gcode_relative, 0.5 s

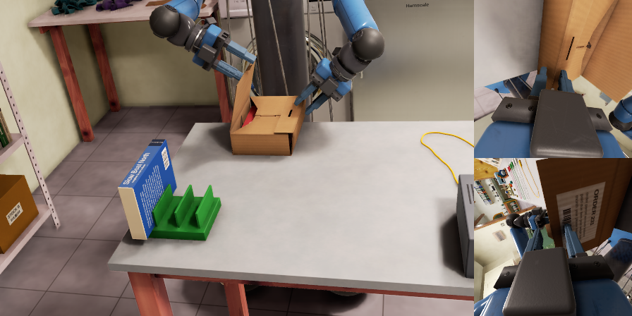R 410 -7 185, 3 83 -56, -3 -56 -83, 46. L 373 124 60, -3 -72 -69, -3 -69 72, 26. Base. Camera 1681 292 700, -83 -23 -51, -19 97 -13

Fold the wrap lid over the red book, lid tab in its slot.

T1 G91 G1 X2.3 Y63.8 Z-52.8 A-9.8 B0.5 C-0.1 S45.7
T2 G91 G1 X0.0 Y0.0 Z0.0 A0.0 B0.0 C0.0 S26.0
